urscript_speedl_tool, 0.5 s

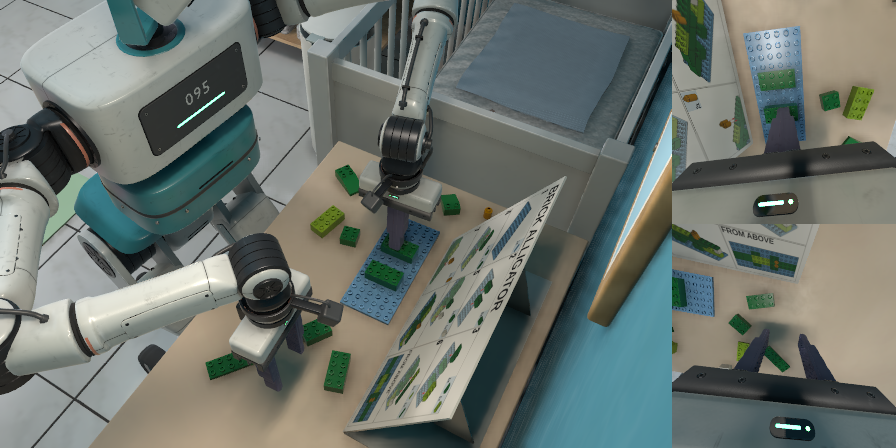R -109 860 400, 1 100 0, -46 0 -89, 54. L 74 931 670, 0 100 0, -89 0 46, 0. Base. Camera 977, -3 79 61, 100 4 0

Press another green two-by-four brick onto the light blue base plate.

speedl(in_tool([0.000, 0.000, 0.000, 0.00, 0.00, 0.00]), a=5) # right
rq_move(147) # right
speedl(in_tool([-0.002, -0.003, -0.005, 0.00, 0.00, 0.00]), a=5) # left
rq_move(255) # left
set_base([0.000, 0.000, 0.000])
